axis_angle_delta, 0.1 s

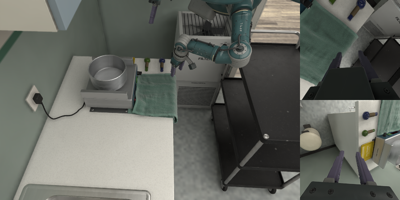R 394 -95 1074, 22 44 -87, 18 86 48, 33. L 247 271 1023, 2 -27 -96, -70 -69 17, 48. Camera 338 1072 1796, 4 -62 -79, -100 -5 0

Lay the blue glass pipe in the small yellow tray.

right position: 1.6 -4.6 -1.2; rotation: 0.85 -0.30 -0.44 10.2
left position: 2.3 -4.1 -2.0; rotation: -0.36 -0.37 -0.85 17.0; gripper: 4.4
